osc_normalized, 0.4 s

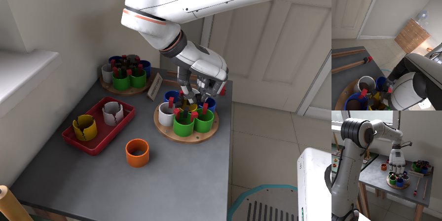R 519 -43 81, -5 -4 -100, -82 -57 7, 0, tips 22 51 176, 23 81 177, 9 64 89, -14 60 80, -32 59 73. Base. Camera 432 476 493, 25 -70 -67, -93 -37 5

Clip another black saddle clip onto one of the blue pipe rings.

[-0.003, 0.002, -0.061, 0.000, 0.000, 0.000, 1.00, 0.000, 0.000, 0.000, 0.000, 0.000, 0.000, 0.000, 0.000, 0.000, 0.000, 0.000, 0.000, 0.000, 0.000, 0.000, 0.000, 0.000, 0.000]
